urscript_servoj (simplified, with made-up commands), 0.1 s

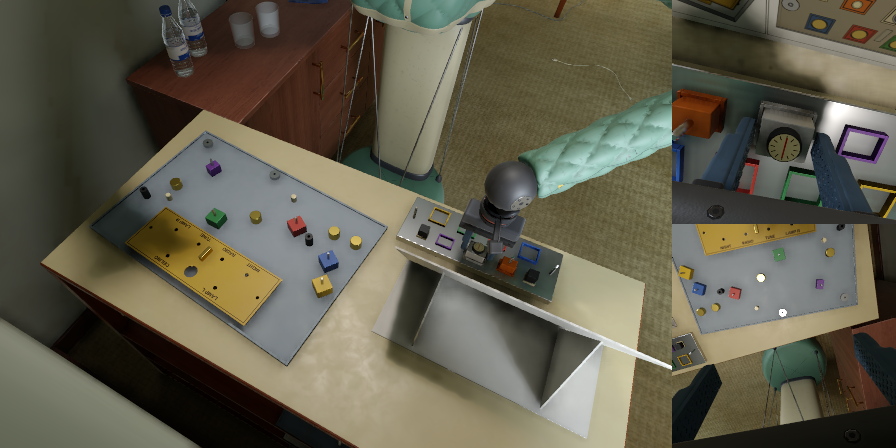R joints 115 35 -93 100 -68 97 -114, 736 -80 1364, 0 0 -100, 0 -100 0, 110. L joints 92 75 -119 117 76 -65 49, 598 464 868, 1 0 -100, 6 -100 0, 48. Torso joints 760. Camera 1184 457 1660, -49 -30 -82, -53 85 1
right: servoj([2.0075, 0.6086, -1.6300, 1.7512, -1.1895, 1.6908, -1.9864])
right: rq_move(0)
left: servoj([1.6010, 1.3029, -2.0794, 2.0468, 1.3293, -1.1382, 0.8615])
left: rq_move(144)
set_torso([0.760])

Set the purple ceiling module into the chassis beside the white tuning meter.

left: servoj([1.6212, 1.3170, -2.0583, 2.0657, 1.3492, -1.1748, 0.8564])
left: rq_move(146)
